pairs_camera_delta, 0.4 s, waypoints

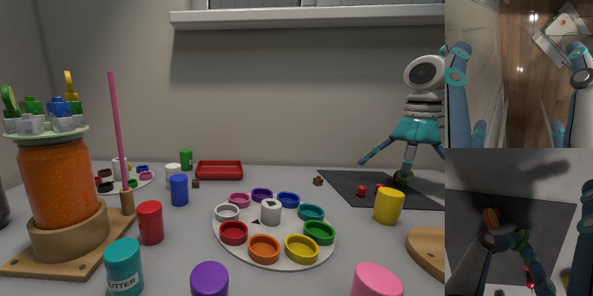R 422 55 468, 0 96 28, -68 20 -70, 0, tips 0 -7 122, 86 0 116, 0 6 122, -85 0 117. L -406 -91 -67, 0 96 27, 74 -18 64, 126, tips 0 73 123, 73 0 123, 0 -73 123, -73 0 123. Base. Head -42 16. Camera 234, 0 -96 -28

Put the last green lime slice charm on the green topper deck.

R: position x=-49 y=-51 z=-31 rotation rx=-0.5 ry=+0.7 rz=+0.3 thumb thumb_x=+0 thumb_y=+20 thumb_z=-14 index index_x=-7 index_y=+0 index_z=+4 middle middle_x=+0 middle_y=-27 middle_z=-23 ring ring_x=+6 ring_y=+0 ring_z=+3 | L: position x=+0 y=+0 z=+0 | base forward=+0 left=+0 turn_left=+0.0
